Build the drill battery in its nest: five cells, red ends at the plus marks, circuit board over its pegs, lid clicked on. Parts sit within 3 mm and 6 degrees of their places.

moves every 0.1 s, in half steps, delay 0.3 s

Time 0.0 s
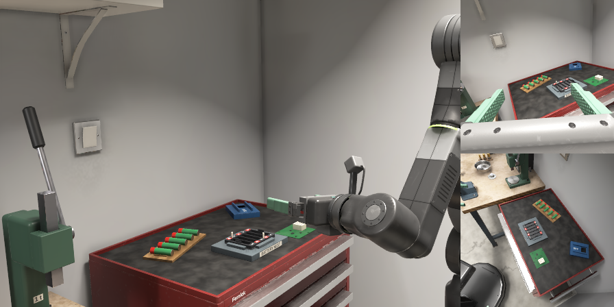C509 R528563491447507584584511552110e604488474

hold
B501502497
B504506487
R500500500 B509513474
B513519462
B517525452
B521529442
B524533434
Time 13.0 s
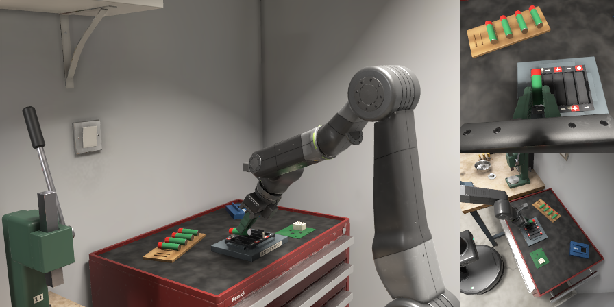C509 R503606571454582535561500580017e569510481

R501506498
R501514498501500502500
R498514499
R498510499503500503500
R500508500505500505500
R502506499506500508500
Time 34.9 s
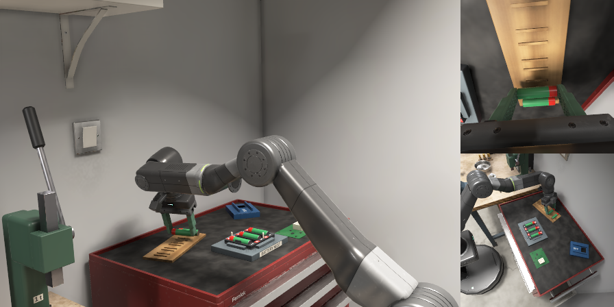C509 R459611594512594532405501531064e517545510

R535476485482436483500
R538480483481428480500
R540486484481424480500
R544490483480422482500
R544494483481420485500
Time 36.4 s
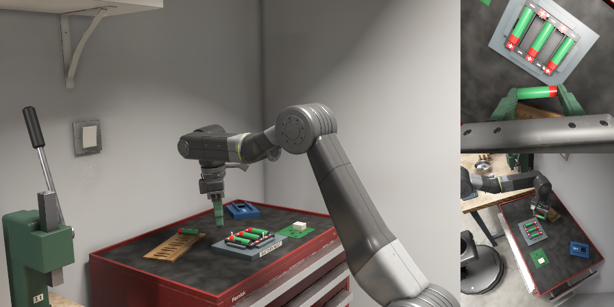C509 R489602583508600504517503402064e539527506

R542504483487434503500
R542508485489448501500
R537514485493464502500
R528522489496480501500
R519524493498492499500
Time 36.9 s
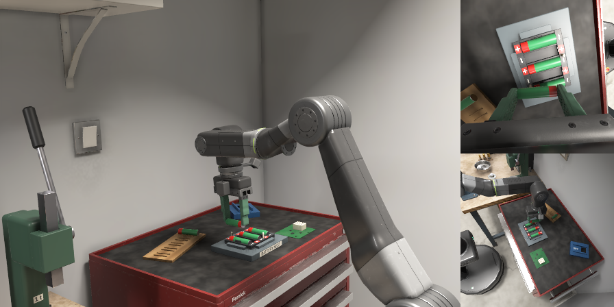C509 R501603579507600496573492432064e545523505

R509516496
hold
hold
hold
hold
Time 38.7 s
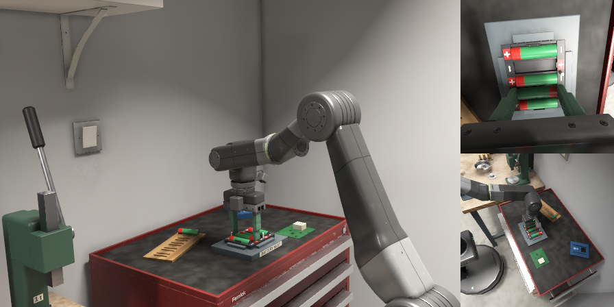C509 R505613577500600500580500440064e549521503

hold
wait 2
R501478498
R496458501
R476454510505498497500
R455466521510496492508
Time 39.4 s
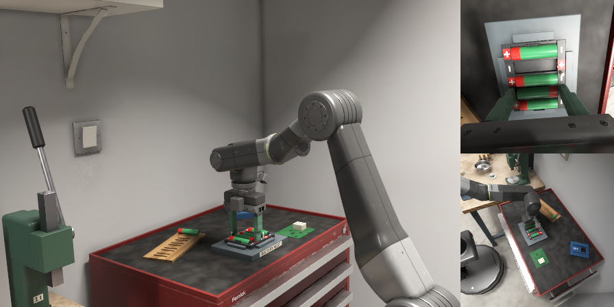C509 R505613577501600500580500440072e549521503

R440482529518492486500
R437494532526490482500
R437500534528488481500
R437500534530488481500
R437502534530488483500
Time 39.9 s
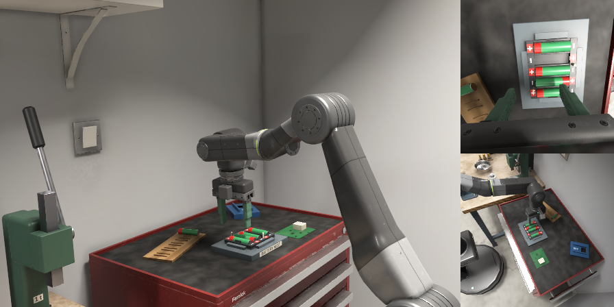C509 R494604583507599510582500443073e541525504

R437500534530488483500
R437500534531488484500
R435502534531490486500
R437506532528490487500
R441510532526490489500
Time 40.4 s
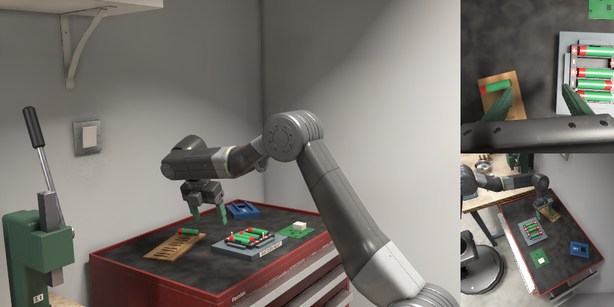C509 R477605592521590538588499453080e526535506

R454514523519492493500
R471516515511496497500
R488510507
hold
R502498499500500500500
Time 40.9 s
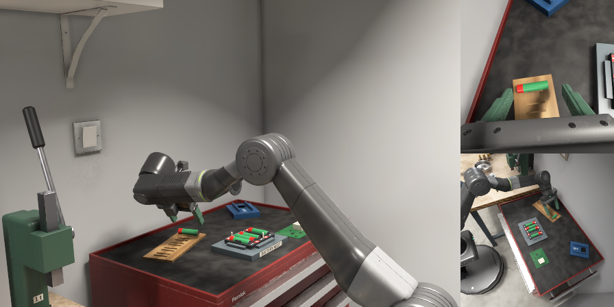C509 R461608600526577558592500460080e514546508

hold
R502500499
R507514506500494500500
R513528512500488500500
R513532514500490500500
R508528510
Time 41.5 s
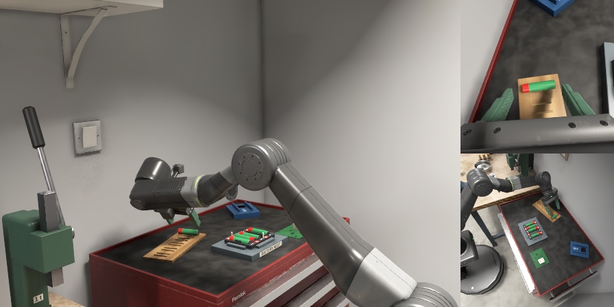C509 R460609601525577559592500460080e514546508

R505520505
R504512501
R502504499
hold
R501498498500500500460
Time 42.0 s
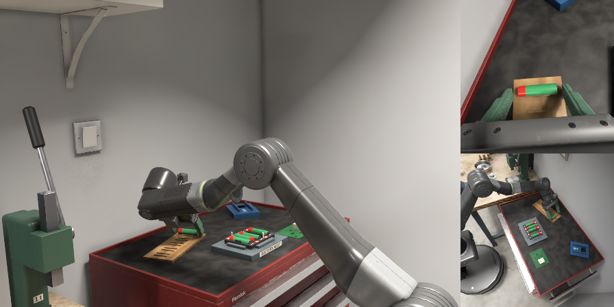C509 R462616604522577560594500466080e515547510

R502498499500500500460
R502498499500500500460
hold
hold
R501498498500500500490
R501498498500500500490
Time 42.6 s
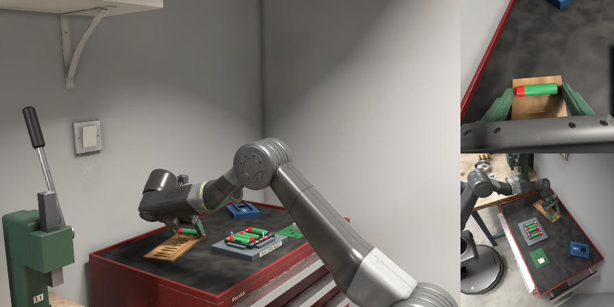C509 R462617604522577560594500466068e515547510

R501498498500500500490
hold
hold
R502498499
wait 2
R502482499
R502466499
R505458497500506506500
R509462496501514513500
R518464495501526519500
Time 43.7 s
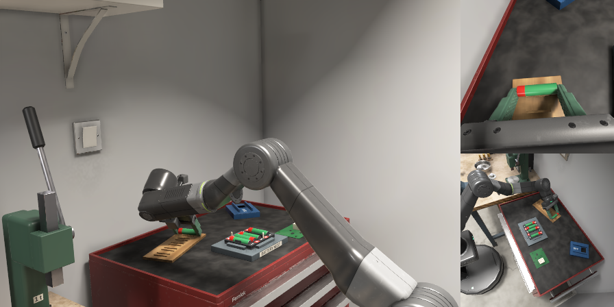C509 R462615604523577560594499465064e515546509

R524468490501536527500
R530474488502550538500
R535480487500562544500
R537486485500568546500
R537490485500572544500
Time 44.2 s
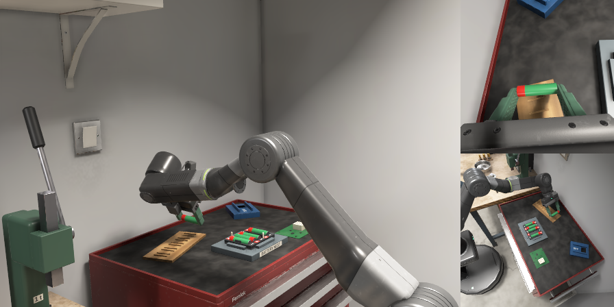C509 R466606602522580556582516445064e520541508

R537492485500574544500
R539494486499576541500
R540496484498576539500
R538496483496578536500
R540496484497580532500
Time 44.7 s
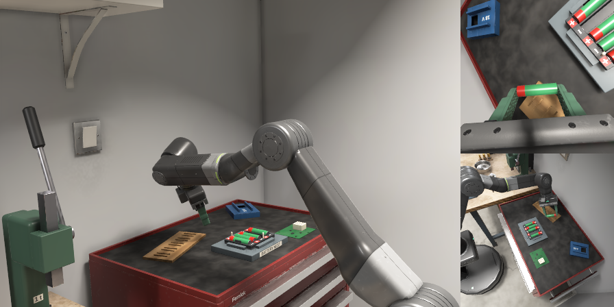C509 R476603599518589542520539410064e528535508

R540498484496580530500
R540496484496582528500
R540496484495582526500
R538496483494582521500
R540496484495584519500
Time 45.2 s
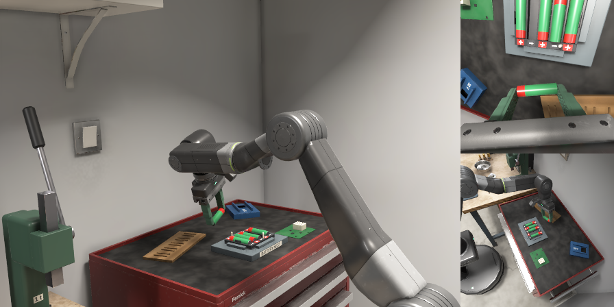C509 R486602595515595527443530423064e535530508

R538496483493584517500
R540496484492584514500
R540498484492584512500
R540500484491582510500
R538500483492574506500
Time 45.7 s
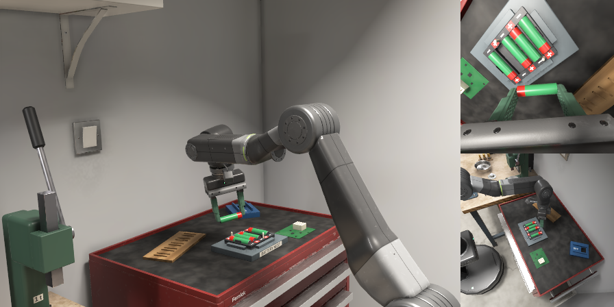C509 R496602591511599511402513486064e541528509

R537504485493564502500
R537508485494548500500
R535514487496532501500
R525520490498518501500
R517522492
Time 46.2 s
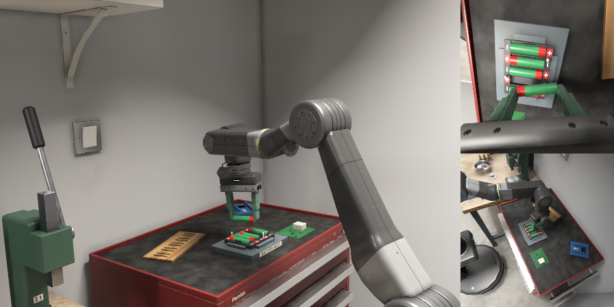C509 R507603588508600497414508551064e547525510

R507514496
R503504497
hold
hold
hold
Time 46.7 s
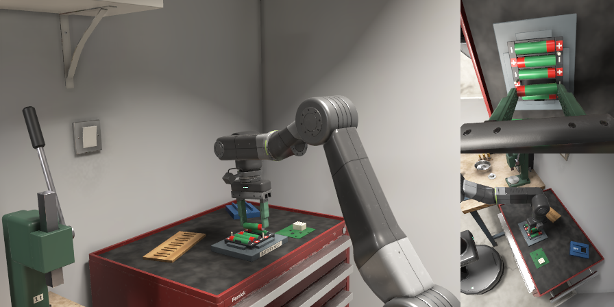C509 R511608586507600494421509560064e548524510

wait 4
R501506498
R501514498
R500516500
R500512500
R501510498503500503500
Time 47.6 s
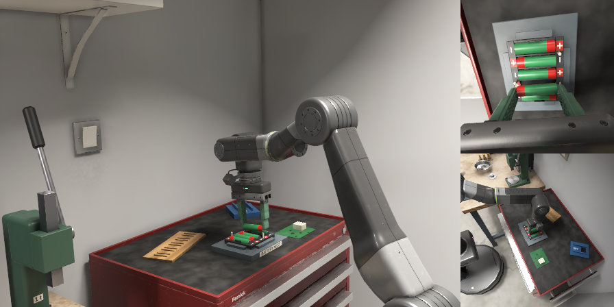C509 R511609586507600494421509560064e548525510

R501508498507502506500
R501506496508502508500
R501504496508500510510
R501502496504500507508
R501500498501500502500
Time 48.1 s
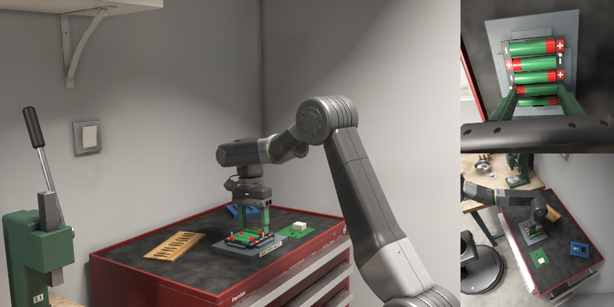C509 R511612586503600498421504561064e549524509

hold
R501498498
hold
hold
hold
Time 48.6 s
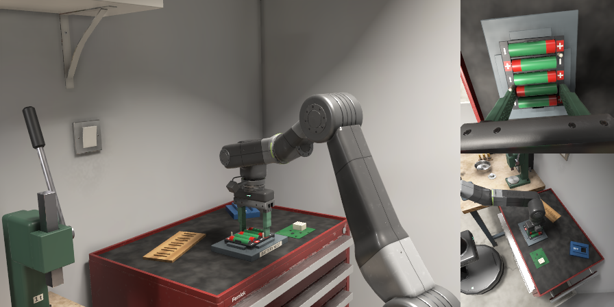C509 R511613586500600500421500561072e550523508

R501476498
R504456499500502500500
R524454511505514505500
R543468526507530512474
R554482536511550522500
R556490538513566528500
R556496538511574534500
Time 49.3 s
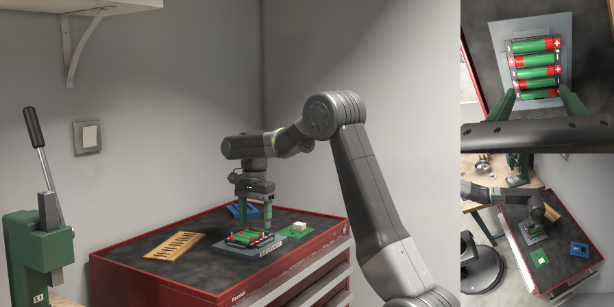C509 R515606588497600502425497567072e555520506

R556498538508574539500
R556500538503572542500
R558500539500572546500
R558498539497570547500
R556498538493566548500
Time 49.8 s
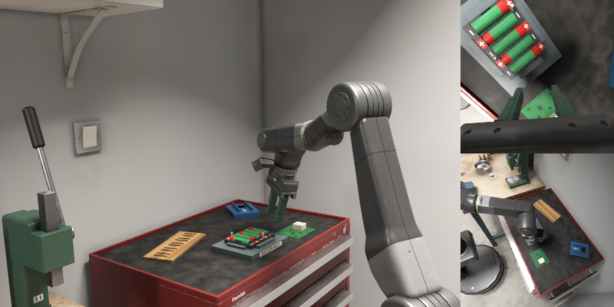C509 R529604599474595519483476596046e567516503

R556502538491558549500
R554508536490550545500
R543514526491534531500
R527516516495518517500
R513510506
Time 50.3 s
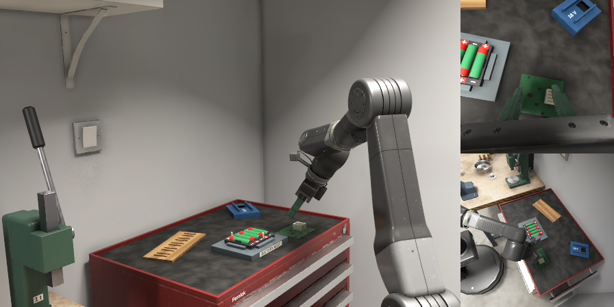C509 R544605611451579537550491586046e577516506

hold
hold
R499498498500500500500
R498502499
R490516506
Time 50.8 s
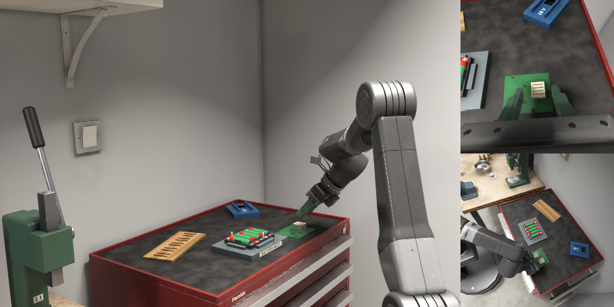C509 R550608614447575540561500580046e578517509

R482532512
R483538510
R488534505
R494522500
R498514499
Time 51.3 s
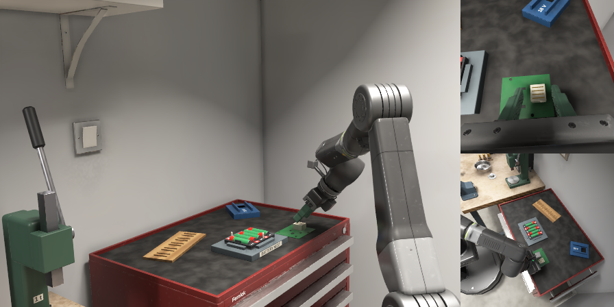C509 R547614616447575540561500580046e577519513

R501506498
hold
hold
R501498498502500501460
R501498498500500500460
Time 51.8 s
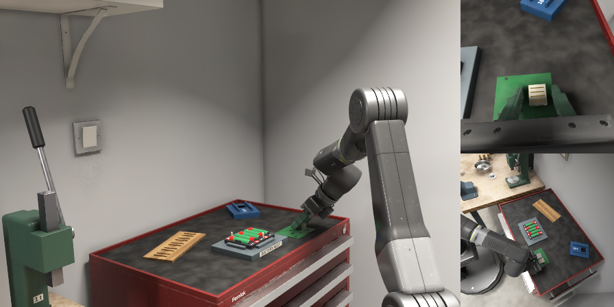C509 R546618617447575540561500580046e576521515

R501498498500500500460
R499498498500500500464
hold
hold
hold
hold
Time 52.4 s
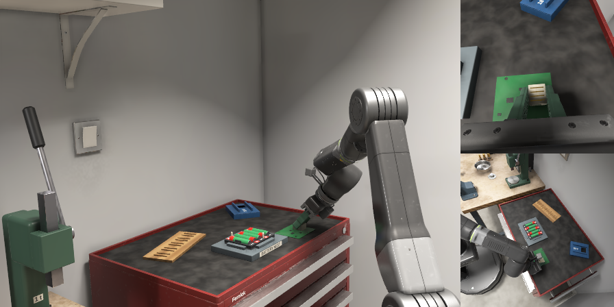C509 R546617617447575540561500580027e576521515

R499474496
R494448492
R475428477
R453426460
R433444442
R418472430
R411490425
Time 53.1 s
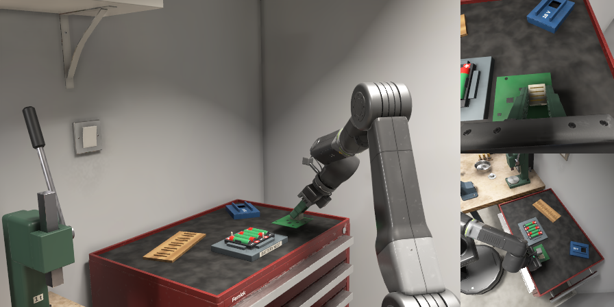C509 R541604612447575540561500579027e576516506

R413496426
R418502430
R428508439
R448516455
R470522473
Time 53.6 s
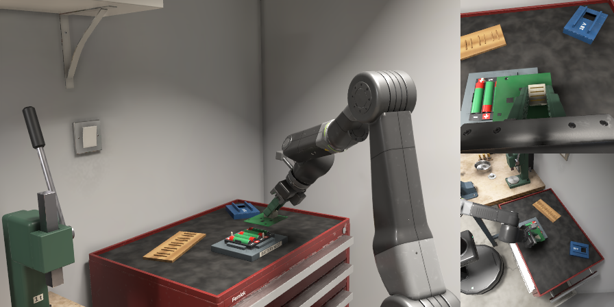C509 R518601594447575540561500579027e571512491

R487516488
hold
hold
hold
R501500498
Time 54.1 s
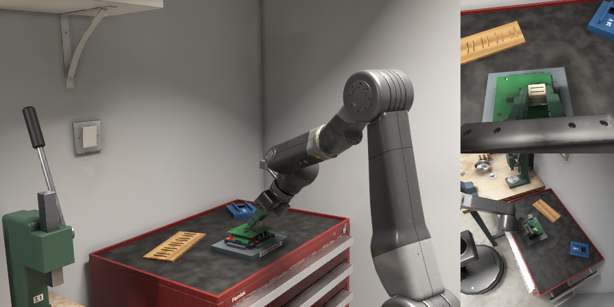C509 R511605587447575540561500580027e569511489

R501502498
R501504498
R500504500
R501504498
R501504498
R501504498
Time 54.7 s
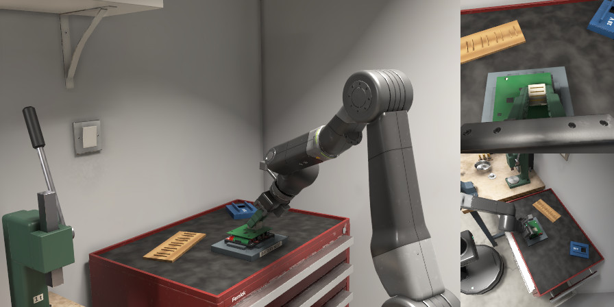C509 R510606587447575540561500580027e569511490

R501504498500500500511
R501502498
hold
hold
hold
